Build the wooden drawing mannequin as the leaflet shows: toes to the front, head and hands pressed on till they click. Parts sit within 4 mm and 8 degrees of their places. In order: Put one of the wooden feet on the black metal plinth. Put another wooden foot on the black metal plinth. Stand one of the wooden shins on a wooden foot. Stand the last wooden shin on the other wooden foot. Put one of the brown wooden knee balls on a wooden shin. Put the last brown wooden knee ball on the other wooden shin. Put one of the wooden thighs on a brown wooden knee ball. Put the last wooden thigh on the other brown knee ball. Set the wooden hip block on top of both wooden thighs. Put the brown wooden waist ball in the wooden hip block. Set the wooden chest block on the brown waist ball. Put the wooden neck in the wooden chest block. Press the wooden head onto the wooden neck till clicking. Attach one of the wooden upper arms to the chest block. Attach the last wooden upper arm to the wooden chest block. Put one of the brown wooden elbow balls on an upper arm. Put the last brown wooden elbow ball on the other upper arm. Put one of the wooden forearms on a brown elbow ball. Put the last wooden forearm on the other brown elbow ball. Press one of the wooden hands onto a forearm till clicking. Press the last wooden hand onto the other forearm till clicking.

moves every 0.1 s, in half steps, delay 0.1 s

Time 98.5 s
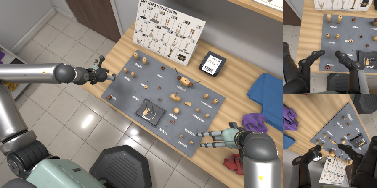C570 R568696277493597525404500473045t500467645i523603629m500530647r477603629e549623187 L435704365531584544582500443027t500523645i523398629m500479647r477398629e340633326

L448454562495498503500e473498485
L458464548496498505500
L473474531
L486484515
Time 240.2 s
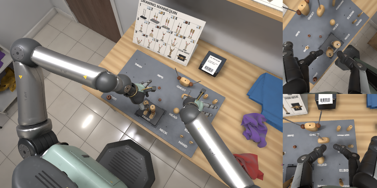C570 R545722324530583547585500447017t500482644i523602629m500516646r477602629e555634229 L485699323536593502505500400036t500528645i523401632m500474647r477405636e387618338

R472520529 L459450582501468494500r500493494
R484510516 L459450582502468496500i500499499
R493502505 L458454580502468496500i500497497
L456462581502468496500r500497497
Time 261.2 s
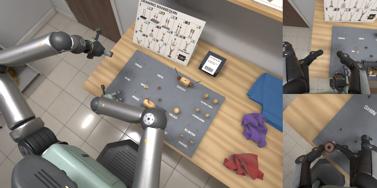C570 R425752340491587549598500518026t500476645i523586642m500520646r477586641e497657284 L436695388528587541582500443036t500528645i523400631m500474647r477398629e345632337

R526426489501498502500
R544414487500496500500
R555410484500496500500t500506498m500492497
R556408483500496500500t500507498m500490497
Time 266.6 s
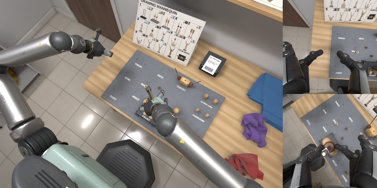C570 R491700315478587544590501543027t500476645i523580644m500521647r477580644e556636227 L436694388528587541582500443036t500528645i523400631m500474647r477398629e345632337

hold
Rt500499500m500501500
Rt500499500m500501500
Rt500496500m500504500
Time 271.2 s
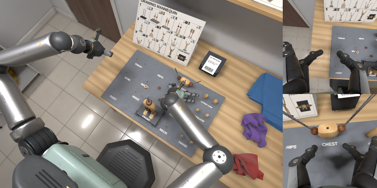C570 R536746349539572557582500443069t500456645i523602629m500543647r477601631e550665251 L436694388528587541582500443036t500528645i523400631m500474647r477398629e344632336

R516512520501496497500
R517514525500496500500
R518516526
R518514526502498499500
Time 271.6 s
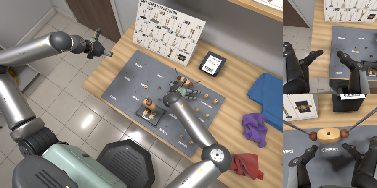C570 R539750355538572558584500445069t500456645i523602629m500543647r477601631e548667253 L436694388528587541582500443036t500528645i523400631m500474647r477398629e344632336

R516512523
R514508517
R507504507
hold
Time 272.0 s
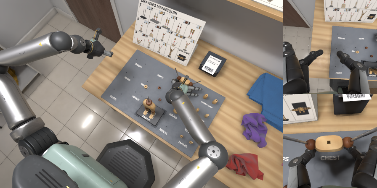C570 R542752359538571558584499446069t500456645i523602629m500543647r477601631e547668254 L436694388528587541582500443036t500528645i523400631m500474647r477398629e344632336

hold
Rt500501500m500499500r500502498
Rt500505500m500495500
hold
hold
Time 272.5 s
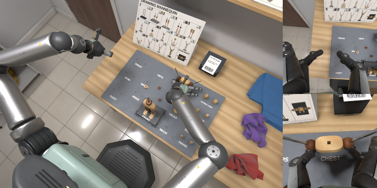C570 R542752359538571559584499446063t500459645i523602629m500540647r477600631e547668254 L436694388528587541582500443036t500528645i523400631m500474647r477398629e344632336

Rt500505500m500495500
Rt500505500m500495500
Rt500505500m500495500
Rt500502499m500496499
Rt500508498i500496503m500487497r500500499
Rt500514497i500494505m500478495r500497502
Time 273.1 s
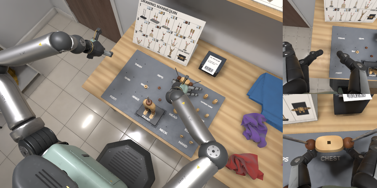C570 R542752359538571559584499446056t500462645i523602629m500536647r477600631e547668254 L436694388528587541582500443036t500528645i523400631m500474647r477398629e344632336

Rt500516497i500494505m500476494r500494505
Rt500517497i500494505m500475494r500495504
Ri500494505r500496503
Ri500493505r500497502
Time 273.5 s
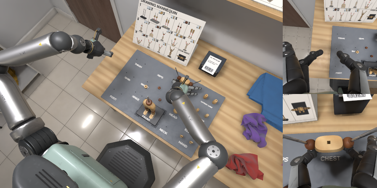C570 R542752359538571559584499446053t500463645i523596634m500534647r477593637e547669254 L436694388528587541582500443036t500528645i523400631m500474647r477398629e344632336

Ri500493504r500497502
Ri500493504
R501494497i500493504r500498501
R501486497i500493504r500498501
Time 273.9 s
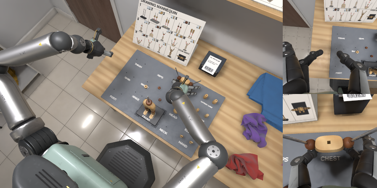C570 R542752359538571559584499446053t500464645i523588640m500535647r477590640e547668254 L436694388528587541582500443036t500528645i523400631m500474647r477398629e344632336

R499474496i500493504r500497502
R494454492r500496502
R488434489
R478416482
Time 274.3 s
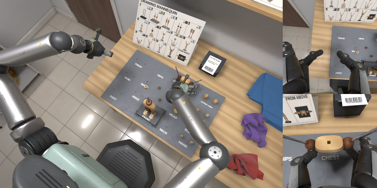C570 R541745358538571559584500446053t500464645i523580644m500535647r477585642e548664253 L436694388528587541582500443036t500528645i523400631m500474647r477398629e344632336

R467408474i500498500r500497501
R464404469498502501500r500496502
R463400467
R460400467r500496502
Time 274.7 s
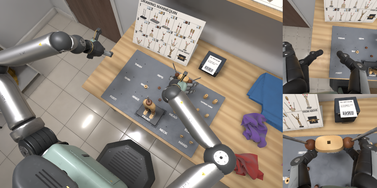C570 R535728354538571559584500446053t500464645i523578645m500535647r477582643e548656251 L436694388528587541582500443036t500528645i523400631m500474647r477398629e344632336

R460402467e483428497
R458402468e473400492
R456402465500502500500e460386488
R450406459e452382480
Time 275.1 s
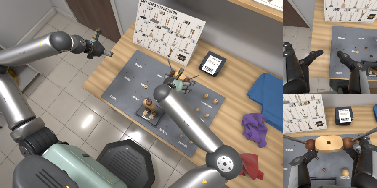C570 R526704346538571559584500445053t500464645i523578645m500535647r477579645e543633249 L436694388528587541582500443036t500528645i523400631m500474647r477398629e344632336

R445412455e443384474
R441418453e436390467
R436424449e428394460
R435428445e432410457
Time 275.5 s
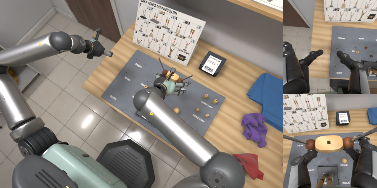C570 R514686337539571558583500444053t500464645i523578645m500535647r477578645e529608241 L436694388528587541582500443036t500528645i523400631m500474647r477398629e345632336

R434430446e436424457
R434432446e438436456
R436434447498502501500e448452460
R447448454e463470472
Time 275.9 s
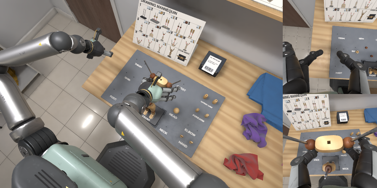C570 R500671325540571558583500444053t500464645i523578645m500535647r477578645e516594231 L436694388528587541582500443036t500528645i523400631m500474647r477398629e345632337

R459466465
R477494482
R494512492
R501512497
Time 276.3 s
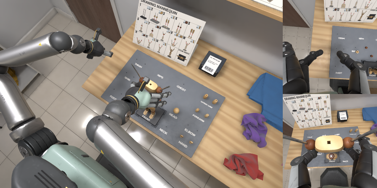C570 R493666319540572557582500443053t500464645i523578645m500535647r477578645e513591229 L436694388528587541582500443036t500528645i523400631m500474647r477398629e345632337

R501504497
hold
hold
R499498496
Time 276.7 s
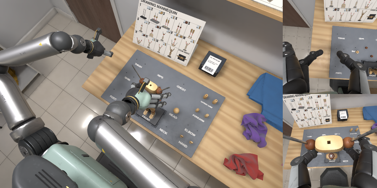C570 R493667319540572557582500443053t500464645i523578645m500535647r477578645e513592229 L436694388528587541582500443036t500528645i523400631m500474647r477398629e345632337

R498500494
R496500491502500499500
R494500487
R493500486502500499500
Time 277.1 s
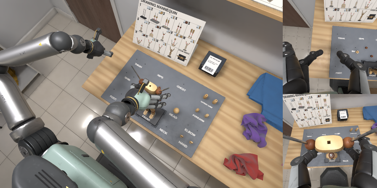C570 R492668318540571558582499443053t500464645i523578645m500535647r477578645e513591229 L436694388528587541582500443036t500528645i523400631m500474647r477398629e345632337

R495500486502500499500
R495500486502498499500
R494502487
R494502487502500499500
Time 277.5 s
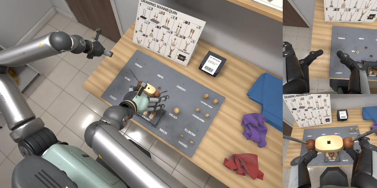C570 R491668316540570559583499444053t500464645i523578645m500535647r477578645e512591228 L436694388528587541582500443036t500528645i523400631m500474647r477398629e345632337

R494502487503500498500
R493502490
R497506492
R498510494
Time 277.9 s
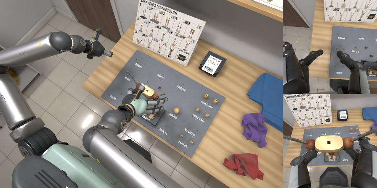C570 R489669314541569560583499444053t500464645i523578645m500535647r477578645e511590228 L436694388528587541582500443036t500528645i523400631m500474647r477398629e345632337

R499510496
R499510496
R501510494
R501510497
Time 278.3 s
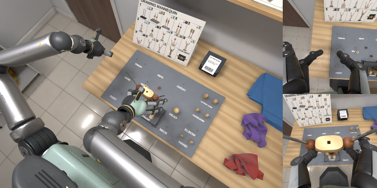C570 R489672314541569560583499444053t500464645i523578645m500535647r477578645e511591229 L436694388528587541582500443036t500528645i523400631m500474647r477398629e345632337

R501510497
R501510497
R501508497
hold
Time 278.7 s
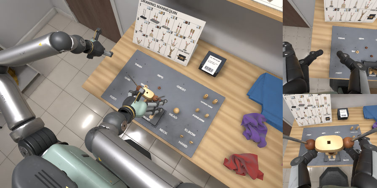C570 R489674314541569560583499444053t500464645i523578645m500535647r477578645e511591231 L436694388528587541582500443036t500528645i523400631m500474647r477398629e345632337

hold
R501498494
hold
R501500497
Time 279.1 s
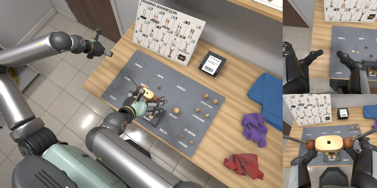C570 R489675314541569560583499444053t500464645i523578645m500535647r477578645e511592231 L436694388528587541582500443036t500528645i523400631m500474647r477398629e345632337

R501510497
R501524497
R501542497e494508526
R502558496e492512535
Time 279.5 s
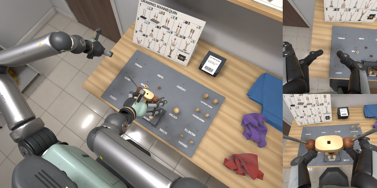C570 R489680314541569560583499444053t500464645i523578645m500535647r477578645e511593234 L436694388528587541582500443036t500528645i523400631m500474647r477398629e345632337

R501554494
R499542496
R499528496
R501518497
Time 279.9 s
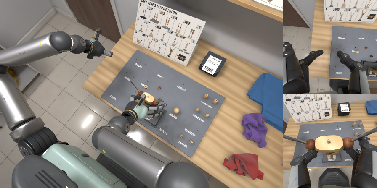C570 R489690314541569560583499444053t500464645i523578645m500535647r477578645e509595241 L436694388528587541582500443036t500528645i523400631m500474647r477398629e345632337

R502508496
hold
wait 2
R501500497
R501502497
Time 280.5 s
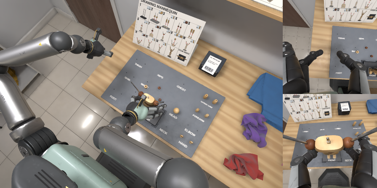C570 R489691314541569560583499444053t500464645i523578645m500534647r477578645e509596242 L436694388528587541582500443036t500528645i523400631m500474647r477398629e345632337

R499504496
R499506496
hold
R501498497
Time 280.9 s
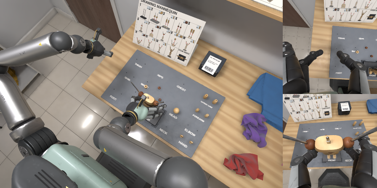C570 R489692314541569560583499444053t500464645i523578645m500534646r477578645e509596243 L436694388528587541582500443036t500528645i523400631m500474647r477398629e345632337

hold
R501498497
hold
hold
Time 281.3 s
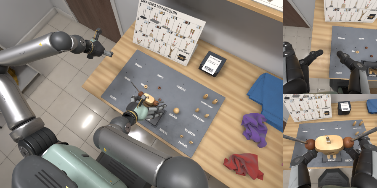C570 R489692314541569560583499444053t500464645i523578645m500534647r477578645e509596242 L436694388528587541582500443036t500528645i523400631m500474647r477398629e345632337

hold
Rt500508499m500487498 L507504493i500497498
Rt500501500m500499500 L515514487498500501500t500496500i500498498m500506499r500501501
Rt500499500m500501500 L530528480497500502500t500499500i500498498m500501500r500500499
L542540473495500503500t500498500m500503500r500500499
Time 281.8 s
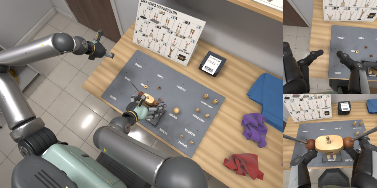C570 R489692314541569560583499444055t500463645i523578645m500536647r477578645e509596242 L438697387528587540582500443033t500527645i523399630m500476646r477398630e346632337

Rt500499500m500500499 L554552465493500505500t500493499i500503503m500510498r500503503
Rt500499500i500502499m500501500r500502499 L564562458492500506500t500499500i500499500m500499500r500499499
R495494489t500495500i500503499m500504500r500503499e494492492 L566566455492500506500m500498500
R491486480t500494500i500512494m500506500r500513493e486482480 L564566456493500505500m500495501
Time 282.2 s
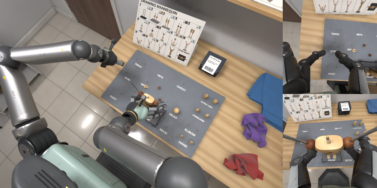C570 R489692313541569560583499444059t500461645i523579644m500538647r477580645e508596242 L452712378524591534582500443028t500524644i523398630m500479646r477399631e363631343

R483474465t500494500i500514492m500504500r500516490e486476469 L564566456493500505500
R480462453501500502500t500497500i500516490r500516489 L564566456492500506500r500498498
R494448446498500504500i500514490r500511492 L565566457492500506500e593518511
R513434442493500505500t500501500i500510492r500508493 L565566457492502506500r500498498e592522507
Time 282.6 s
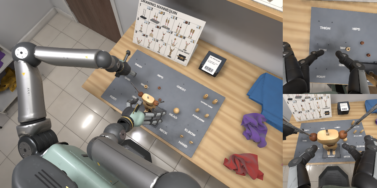C570 R486684305540570560583500444068t500456645i523596634m500542647r477597634e508590231 L466727369520594529583500444031t500525645i523398630m500477646r477402633e382634347

R526422439492500506500i500506495r500505496 L567568456492502506500e590530503
R532418437492500506500r500504497 L564564458493500505500
R536416436492500506500i500502499 L557558463495500503500r500498498
R543424439490500507500 L547548470495500503500
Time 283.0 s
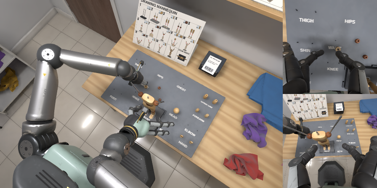C570 R493667292537574556583500444067t500456645i523602629m500542647r477603629e520590208 L480741360516596524582500443031t500525645i523398630m500477646r477404635e401641347

R561446448490502507500e557530414 L531532478r500497497
R582470460490502507500e558538426 L518518487498500501500r500495496
R595504478493500505500e557544446 L508508494
R596530495495500503500e557550470 L501502497r500496496
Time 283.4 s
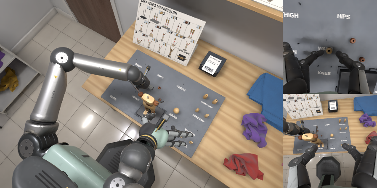C570 R509661283533580551583501444067t500457645i523603629m500542647r477602630e533598191 L485747357514597522582501443031t500525645i523398630m500477646r477402634e408644346

R594544503494502502500e557554487 Lr500496496
R592546507496502501500e553554492 Lr500496496
R592548507497502502500e552556491 Lr500496497
R594548506e548556489
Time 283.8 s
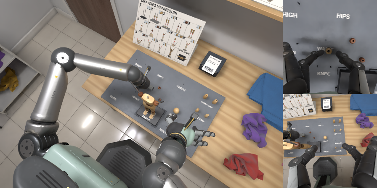C570 R530671285531582547583501444067t500457645i523603629m500542647r477602630e545610188 L485747357514597522582500443031t500525645i523398630m500477646r477398629e408644346

R595548505498500501500e541556489
R594548506496500501500
R592548507
R592546507498502501500
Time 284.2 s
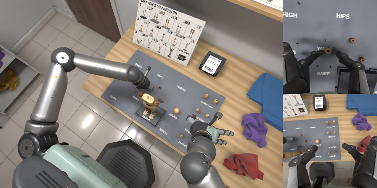C570 R548681286530584545583501444067t500457645i523603629m500542647r477602630e552619185 L485747357514597522582501443031t500525645i523398630m500477646r477397629e408644346

R592546507497502502500
R591546505
R581540505498500501500
R567532505498502501500
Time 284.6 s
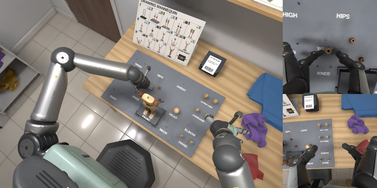C570 R570693288528586543583501444067t500457645i523603629m500542647r477602630e558631184 L485747357514597522582501443031t500525645i523398630m500477646r477397629e408644346

R544522504
R526512502
R510502500
hold
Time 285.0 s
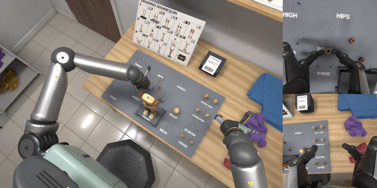C570 R578696288528586542582501443067t500457645i523603629m500542647r477602630e559634184 L485747357514597522582501443031t500525645i523398630m500477646r477397629e408644346

hold
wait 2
R494498502 L496500501
R492496503 L495500503
hold
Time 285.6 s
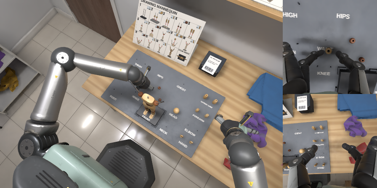C570 R578696288528586542582501443067t500457645i523603629m500542647r477602630e559634184 L485747357514597522582501443031t500525645i523398630m500477646r477397629e408644346

hold
hold
hold
L496502498
L493506497499500498500
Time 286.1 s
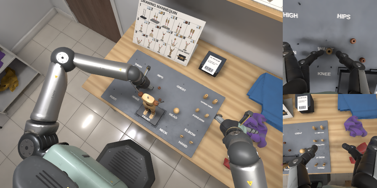C570 R577696289528586542582501443067t500457645i523603629m500542647r477602630e559633185 L485747357514597522582501443031t500525645i523398630m500477646r477397629e407645346

L493510497
L494510499
L496510498
L497510499
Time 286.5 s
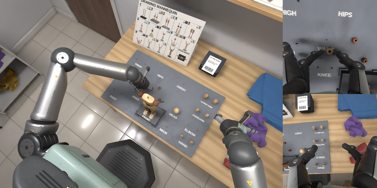C570 R577696289528586542582501443067t500457645i523603629m500542647r477602630e559633185 L484750357515597521582500443031t500525645i523398630m500477646r477397629e407646347

L497510499
L497510499
L497510499
L497510499
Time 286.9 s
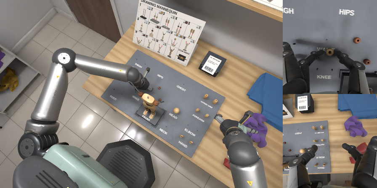C570 R577696289528586542582501443067t500457645i523603629m500542647r477602630e559633185 L484752357515597521582500443031t500525645i523398630m500477646r477397629e407648347

L497510499
L497510499
L497498499
L497498499
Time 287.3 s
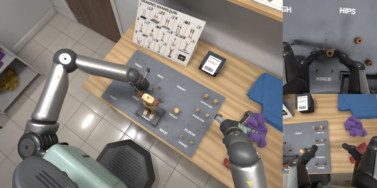C570 R577696289528586542582501443067t500457645i523603629m500542647r477602630e559633185 L484753357515597521582500443031t500525644i523398630m500476646r477397629e407648347

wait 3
Lt500501500
hold
Lt500497500m500503500
Lt500496500m500505500
hold
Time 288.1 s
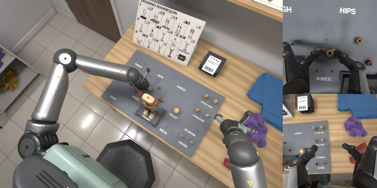C570 R577696289528586542582501443067t500457645i523603629m500542647r477602630e559633185 L484753357515597521582500443029t500524645i523398630m500477646r477397629e407648347

Lt500496500m500505500
Lt500496500m500505500
Lt500496500
Lt500496500m500505500
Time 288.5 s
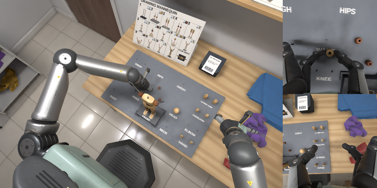C570 R577696289528586542582501443067t500457645i523603629m500542647r477602630e559633185 L484753357515597521582500443020t500520645i523398630m500483646r477397629e407648347

Lt500501500m500501500
L497492499t500496498i500500499m500508497r500501501
L497482499t500491497i500503503m500515494r500504504
L499460498500502500500t500487495i500506505m500519491r500508506
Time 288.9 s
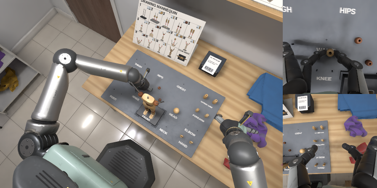C570 R577696289528586542582501443067t500457645i523603629m500542647r477602630e559633185 L484753357515597521582500443018t500520645i523399631m500484647r477397629e407648347

L499438498500508500500t500492497i500507506m500511495r500507506
L498416497500516500500t500496499i500507505m500506498r500506505
L496400498498526501500r500507505
L496392498498532501500i500503502r500506504
